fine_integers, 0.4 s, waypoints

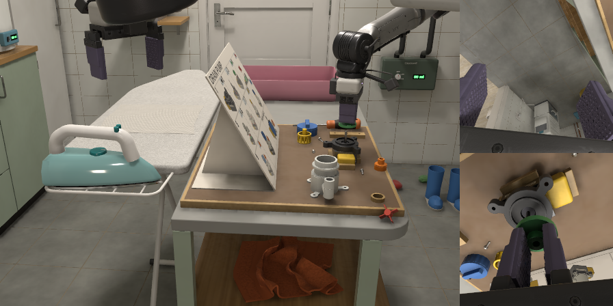R 345 -122 138, 0 0 -100, -49 87 0, 17. L 360 466 351, 0 0 -100, 0 -100 0, 94. Base. Camera -378 854 523, 72 -59 -38, -64 -77 -1
34541,-12246,13790,7888,-30389,-10,1653,36033,46593,35080,31406,17,1,9400,0,0,0

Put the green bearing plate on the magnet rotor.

35394,-13069,13081,7644,-30442,-27,8,36027,46620,35092,31414,17,-8,9400,-1,-3,3
